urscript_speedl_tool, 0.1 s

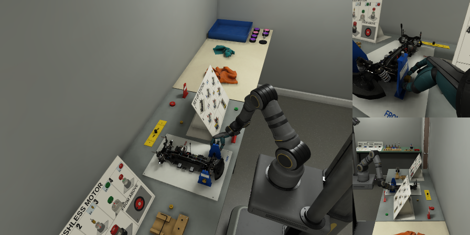R 159 1017 812, -23 76 -61, -93 1 38, 12, tips 13 22 105, 16 57 105, 5 38 53. Base. Camera 1066, -4 68 73, 100 6 0

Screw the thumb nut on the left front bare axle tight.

speedl(in_tool([0.004, -0.010, 0.006, -1.28, -0.03, -1.02]), a=5)
rq_move(235)
set_thumb([0.000, 0.000, 0.000])
set_index([-0.003, -0.012, -0.003])
set_middle([0.000, 0.000, 0.000])
set_base([0.000, 0.000, 0.00])
